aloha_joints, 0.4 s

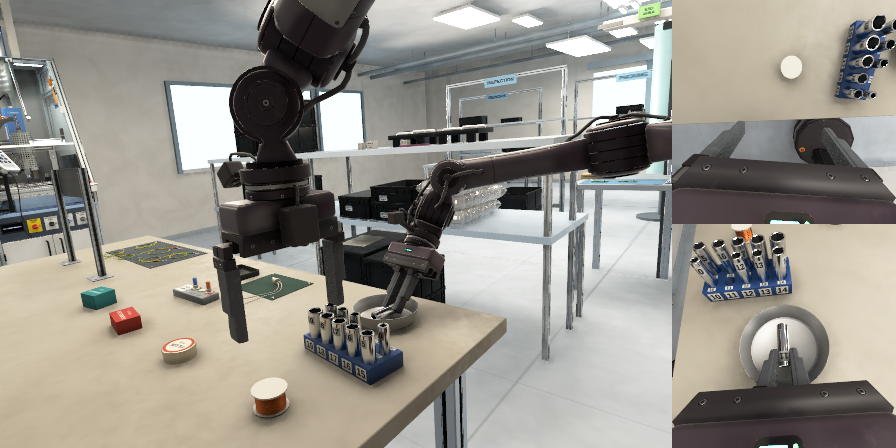R joints 83 4 -91 37 -59 30 39, 642 71 822, 0 64 -77, 100 0 0, 15. L joints -26 134 18 99 -68 36 123, 472 398 966, 0 0 -100, 0 -100 0, 110. Torso joints 629. Camera 112 608 1133, 77 -60 -19, -62 -78 -8
[-0.445, 2.333, 0.313, 1.724, -1.188, 0.623, 2.144, 1.00, 1.440, 0.063, -1.594, 0.646, -1.028, 0.516, 0.681, 0.14, 0.629]

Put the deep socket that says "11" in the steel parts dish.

[-0.445, 2.333, 0.313, 1.724, -1.188, 0.623, 2.144, 1.00, 1.438, 0.068, -1.586, 0.656, -1.027, 0.503, 0.690, 0.28, 0.629]
